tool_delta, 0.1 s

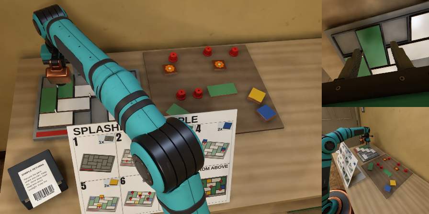R -278 813 722, 0 100 1, 99 0 13, 57. Base. Camera 884, 5 81 59, 100 -6 0

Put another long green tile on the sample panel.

R492569474500500520500 B500500500
